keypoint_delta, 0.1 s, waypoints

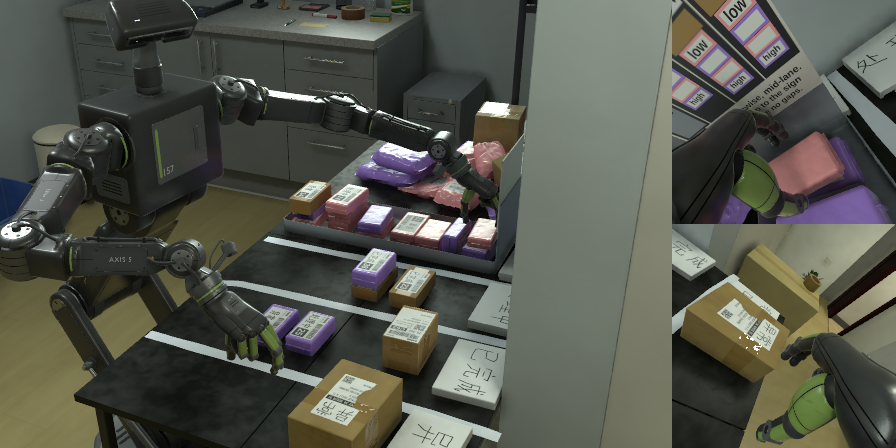R -164 887 1224, 7 100 -4, 87 -8 -48, 84, tips 15 -3 125, 23 96 125, 6 96 125, -10 40 66, -21 39 59. L 367 970 1937, 7 100 -3, -92 8 37, 69, tips 15 -4 124, 24 -89 125, 6 -87 125, -10 -40 66, -22 -39 59. Base. Camera 1073, -1 45 89, 100 2 0

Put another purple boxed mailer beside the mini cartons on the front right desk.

R502500499493500502502502499t500500500i500501501m500500500r500501500l501500500 L501502491494500505502500499t500500500i500500500m501497500r500500499l500500500 B500500500
